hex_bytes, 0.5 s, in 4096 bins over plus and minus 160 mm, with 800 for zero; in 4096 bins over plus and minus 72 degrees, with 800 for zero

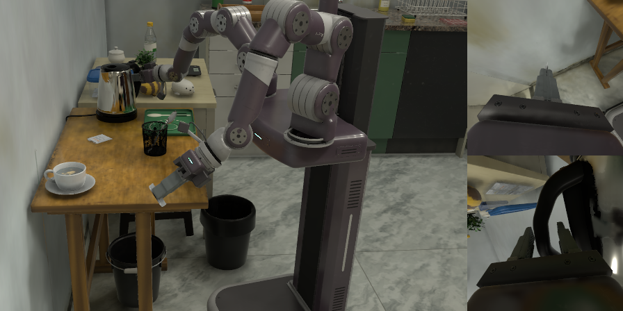R -375 635 2130, -84 26 47, -49 -1 -87, 47. L -142 599 1103, -77 61 -16, 27 54 80, 0. Base. Camera 1512, 2 41 91, 100 -4 0

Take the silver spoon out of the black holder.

80A80A7538008008007E8800800800800800800FFF800800800
